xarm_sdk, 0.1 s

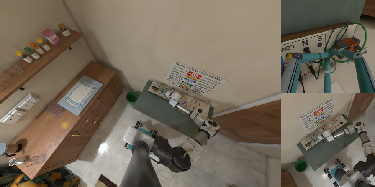R 630 26 856, 37 53 -76, 43 63 64, 0, tips 0 0 196, 8 3 198, -9 2 198. Base. Camera 34 21 1958, 37 20 -91, 46 -89 0
arm.set_servo_cartesian([630.1, 26.3, 856.1, 139.9, 0.2, 145.7])
arm.set_gripper_position(0)
arm.move_thumb(0.0, -0.4, 195.5)
arm.move_index(7.8, 2.8, 198.3)
arm.move_middle(-8.6, 2.1, 198.2)
base.move(0.0, 0.0, 0.0)

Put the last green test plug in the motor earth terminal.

arm.set_servo_cartesian([630.8, 26.6, 856.9, 143.3, 0.2, 145.7])
arm.set_gripper_position(107)
arm.move_thumb(0.0, 12.8, 189.9)
arm.move_index(-17.2, -9.7, 185.3)
arm.move_middle(16.4, -9.8, 185.3)
